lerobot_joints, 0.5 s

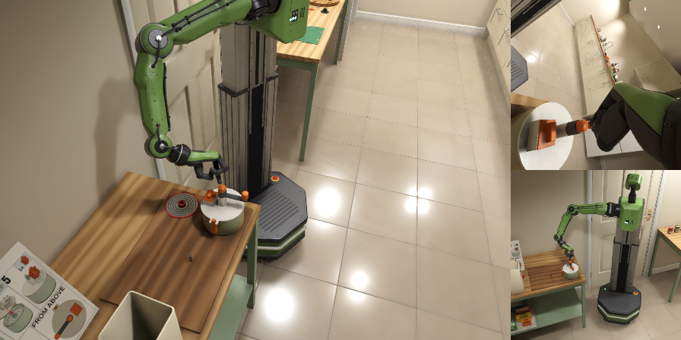R joints -54 83 72 62 6, 295 -492 209, 54 13 -83, 10 97 22, 0, tips 21 44 80, 18 46 124, 6 44 74, -10 40 67. Torso joints 842. Base. Camera 958 -977 1035, -52 50 -69, 68 73 2
{"j1.pos": -54.2, "j2.pos": 82.8, "j3.pos": 71.8, "j4.pos": 62.3, "j5.pos": 6.4, "grip.pos": 0, "thumb_x.pos": 21.3, "thumb_y.pos": 44.0, "thumb_z.pos": 80.4, "index_x.pos": 17.5, "index_y.pos": 46.0, "index_z.pos": 123.9, "middle_x.pos": 6.0, "middle_y.pos": 43.6, "middle_z.pos": 74.1, "ring_x.pos": -10.0, "ring_y.pos": 40.3, "ring_z.pos": 66.5, "t1.pos": 841.6, "forward.pos": 0.0, "left.pos": 0.0, "turn_left.pos": 0.0}

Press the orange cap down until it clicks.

{"j1.pos": -52.4, "j2.pos": 82.7, "j3.pos": 70.7, "j4.pos": 61.7, "j5.pos": 29.3, "grip.pos": 0, "thumb_x.pos": 21.1, "thumb_y.pos": 44.5, "thumb_z.pos": 80.5, "index_x.pos": 17.7, "index_y.pos": 47.6, "index_z.pos": 124.7, "middle_x.pos": 6.0, "middle_y.pos": 43.6, "middle_z.pos": 74.0, "ring_x.pos": -10.0, "ring_y.pos": 40.3, "ring_z.pos": 66.4, "t1.pos": 841.6, "forward.pos": 0.1, "left.pos": 0.0, "turn_left.pos": 0.0}
